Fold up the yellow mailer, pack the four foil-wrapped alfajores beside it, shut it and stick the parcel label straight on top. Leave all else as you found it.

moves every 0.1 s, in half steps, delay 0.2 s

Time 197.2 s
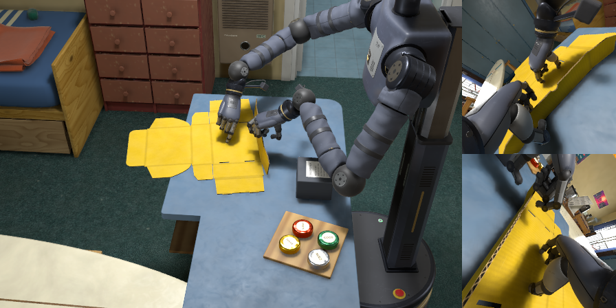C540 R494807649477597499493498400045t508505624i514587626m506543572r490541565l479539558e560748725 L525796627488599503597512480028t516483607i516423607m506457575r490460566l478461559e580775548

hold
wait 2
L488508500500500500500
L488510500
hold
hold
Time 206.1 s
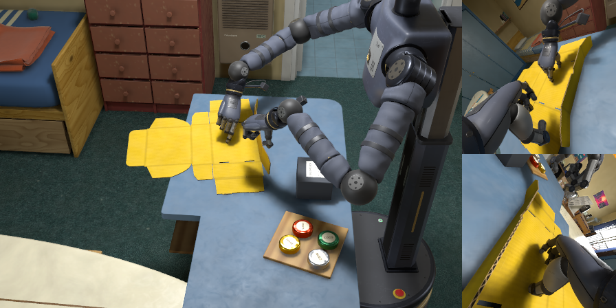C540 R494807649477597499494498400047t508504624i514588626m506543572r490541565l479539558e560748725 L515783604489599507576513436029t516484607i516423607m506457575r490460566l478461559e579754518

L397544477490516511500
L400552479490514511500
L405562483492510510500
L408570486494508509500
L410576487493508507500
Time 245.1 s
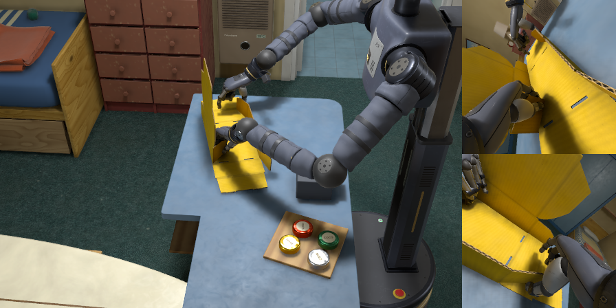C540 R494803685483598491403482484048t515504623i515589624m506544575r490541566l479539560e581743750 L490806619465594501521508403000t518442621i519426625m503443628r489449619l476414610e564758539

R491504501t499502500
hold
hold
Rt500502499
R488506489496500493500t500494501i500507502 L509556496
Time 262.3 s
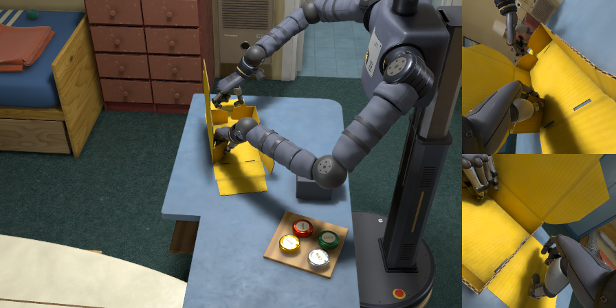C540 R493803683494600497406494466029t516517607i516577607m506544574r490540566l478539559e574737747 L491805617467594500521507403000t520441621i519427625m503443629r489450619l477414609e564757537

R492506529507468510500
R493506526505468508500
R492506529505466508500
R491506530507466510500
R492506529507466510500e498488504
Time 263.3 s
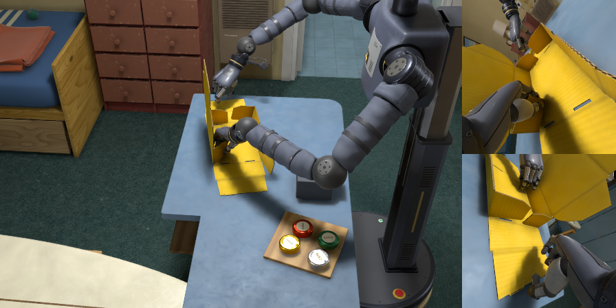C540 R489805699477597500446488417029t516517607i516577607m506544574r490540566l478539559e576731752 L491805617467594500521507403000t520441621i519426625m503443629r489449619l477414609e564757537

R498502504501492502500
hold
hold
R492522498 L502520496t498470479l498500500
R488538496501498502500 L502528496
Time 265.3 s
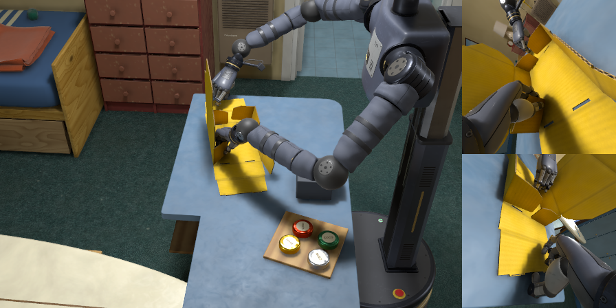C540 R486811701473596499461488409027t517518606i516577607m506544574r490540566l478539559e575737748 L491806617466594500521508403000t520441621i519426625m503443629r489449619l477414609e565758537

R500488486
R500472488
R498458487
R498454482t503502498e495468510
R500452478t503503498
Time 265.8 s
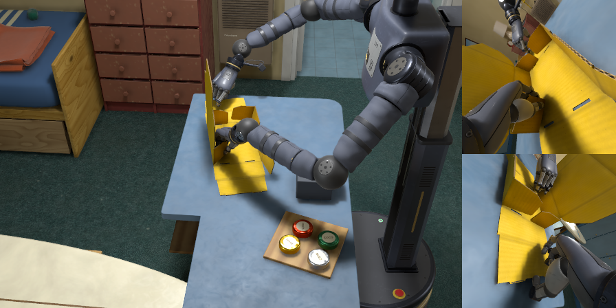C540 R487808699473596499461488409031t514515608i516577607m506544574r490540566l478539559e575735749 L491806617465594500521508403000t520441621i519426625m503443629r489450619l478414609e565758536

R501444468t503503498
R503440460
R503438450t503502499
R504442445t503501499
R505450437
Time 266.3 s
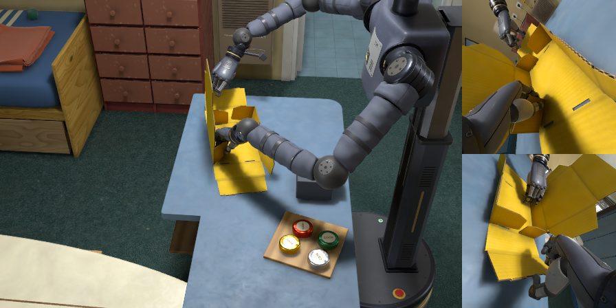C540 R487793693472596499461488409029t515517607i516577607m506544574r490540566l478539559e574727752 L491806617465594500521508403000t520441621i519426625m503443629r489449619l478414609e565758536

R505458430e475474488
R506468425t502499500
R506476422
R505488420
R505498420t500499500
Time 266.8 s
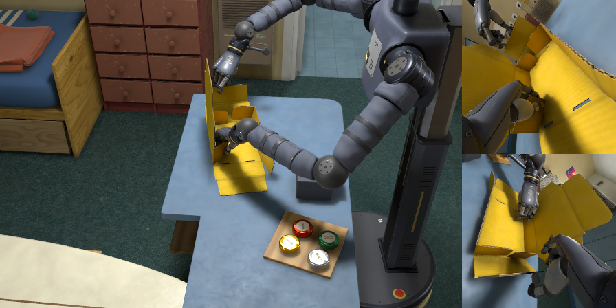C540 R489780676473596499461488409028t517518606i516577607m506544574r490540566l478539559e569720749 L491806617466594500521508403000t520441621i519426625m503443629r489449619l478414609e565757537

R506508422
R504514433e469506467
R497510488t500499500e494498494 L502524496
R490504547e520492523
R488506580
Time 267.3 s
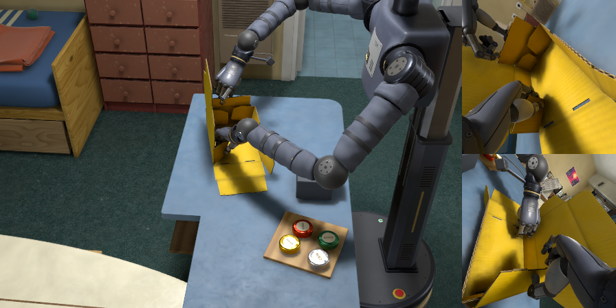C540 R492779656473596499461488409029t517516607i516577607m506544574r490540566l478539559e560721741 L491806617466594500521508403000t520441621i519426625m503443629r489449619l478414609e565758537

R487512583t499500499 L502522496
R486518578t499500500
R487524575
R488518570t499500500 L502520496
R490504566
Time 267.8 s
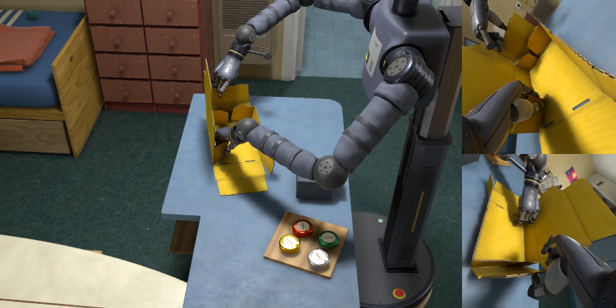C540 R490782674473596499461488409029t516516607i516577607m506544574r490540566l478539559e567721748 L491806617466594500521508403000t520441621i519426625m503443629r489449619l478414609e564758536

R491468556499500498500 L501518497
R495444547497500495500
R501458545491500487500e513480513
R507488543486500478500
R510508544483498473500 L501516497
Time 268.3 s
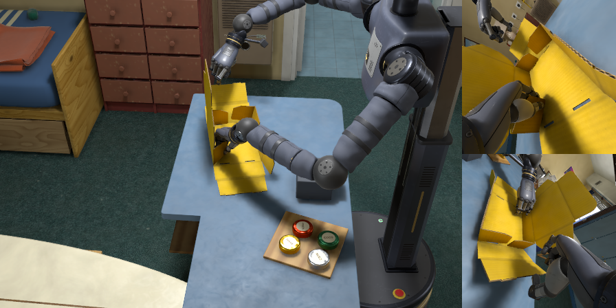C540 R488777690474597497461487409029t516516607i516577607m506544574r490540566l478539559e574720754 L491805617466594500521507402000t520441621i519426625m503443629r489449619l478414609e564758537

R514518543479498471500t500499501i499501501
R514518543479500471500
R514518543480500470500 L502514499
R513518542479498471500
R513520542479498471500t500499501i500501501
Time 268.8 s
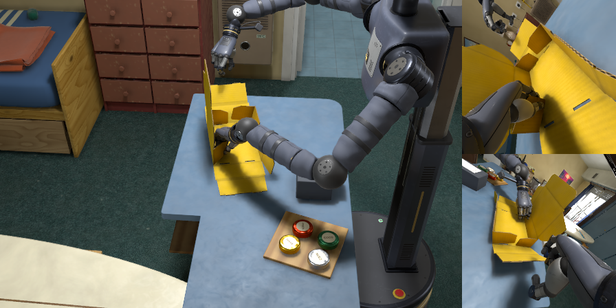C540 R493778702498598480458481411031t515515608i516578608m506544574r490540566l478539559e576722754 L491805617466594500521507402000t520441621i519426625m503443629r489450619l478414609e564757537

R514520543479500471500 L502512499
R515518541481500472500
R509512525489498483500
hold
hold
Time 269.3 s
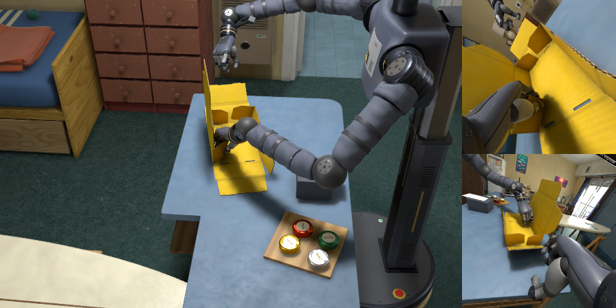C540 R498782713523589461453476415032t515514609i516579609m506544574r490540566l478539559e571728749 L491805617467594499521507402000t520441621i519426625m503443629r489450619l478414609e564757537

hold
hold
Rt501498503i500503505m500500504r500500501
Rt502492511i501511513m499501520r500499514l501498506
Rt503483515i502520515m498522542r498511540l501500526
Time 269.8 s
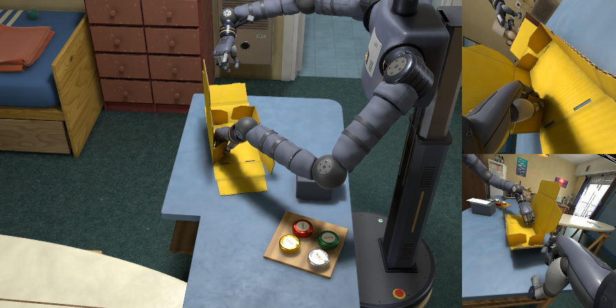C540 R499782714525588460453475415032t515514609i516580609m506544574r490540566l478539559e570728748 L491805617467594499521507403000t520441621i519426625m503443629r489450619l478414609e564757537

Rt497479511i504519510m498555545r497545554l497523546
Rt499483504i505514502m499554529r496562541l492558539
Rt498490500m500538509r499551517l492563517
Rt500495499m500518500r501529500l496539499
Rr501512498l500514495
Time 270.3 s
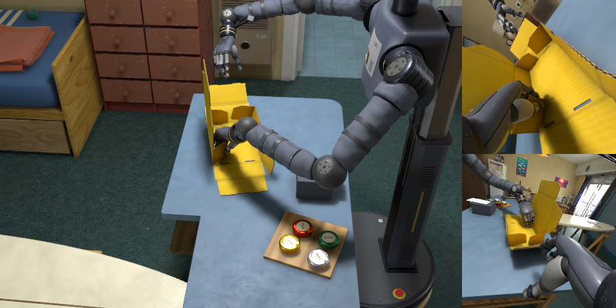C540 R499782714525588460453476415093t516491624i520605625m504594626r487588624l474575610e570728748 L491805617467594499521507403000t520441621i519426625m503443629r489450619l478414609e564757537

Rl500506497
R497506499499502498500t500502501i500496502m500500499r500499499l500503499
R497536495495504496500t500508502i500493502m500497500
R498566489491504494500t500503501i500496501
R499562479490500495500t500509503i500498501m500496501r500498500l500498501
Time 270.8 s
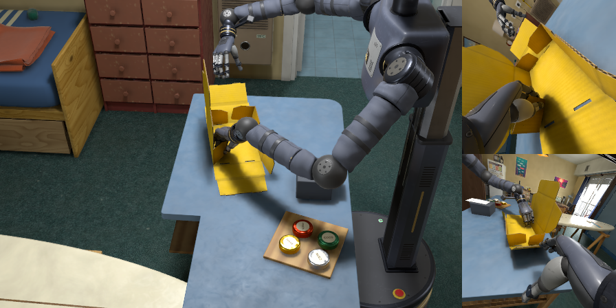C540 R498783714526588459452475416096t515489623i521604625m504605625r488604622l472603603e570728748 L491805617467594499521507403000t520441621i519426625m503443629r489450619l477414609e564757537

R496538469491498501500t500518503i500496501m500494501r500495500l500496502
R497514462492494505500t500502500i500502499m500496500r500496500l500499501
R495500460490490511500t500498499i500501499m500496500r500496500
R493492459487488516500i500502498m500498499l501499501
R494490461483486521500t500499499i500499499m500497500r500497500l501496502
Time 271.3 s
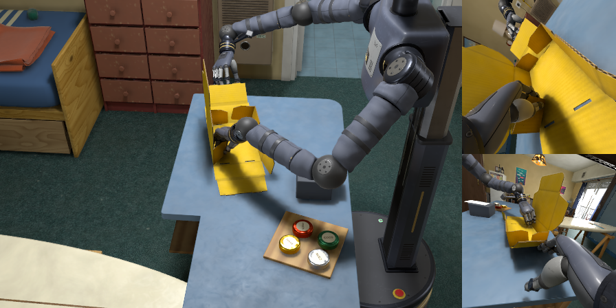C540 R498794706527584452454467417080t515502626i521596627m504598626r488599621l472600605e566737741 L491805617467594499521507403000t520441621i519426625m503443629r489450619l477414609e564757537

R492488462479484523500i500497499e490524473
R492490462479484523500t500507501i500497501m500497500r500496500l500496502e488528467
R494490461481486522500t500523501i500489502m500493500
R495490460483488521500t501529499i500486501m500491499r500496500l500497501
R497490459481490519500t502536495i500481500m500490499l500498501
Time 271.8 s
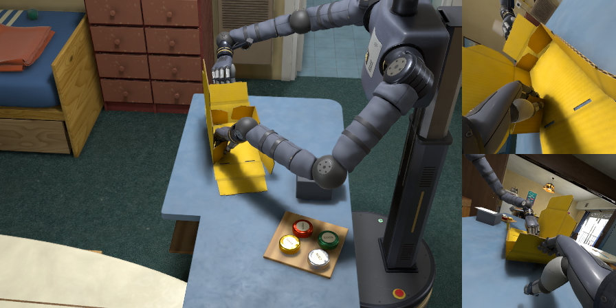C540 R496791695517579441474446420078t515501625i521594626m504594625r488595621l472596607e564742735 L491805617467594499521507403000t520441621i519426625m503443629r489450619l477414609e564757537

R498490456481492519500t502530491i500482497m500489498r500497500l500497501e500524478
R498492456484494515500t499477500i500509499m500504501l500498501
R499498455486496512500t498479502i500503499m500495501r500487500l500491502
R500500457487496506500t498470503i500512500m500505502r500496500l500497501
R501502454488496503500t499493500i500501499m500498500r500494500l500495500
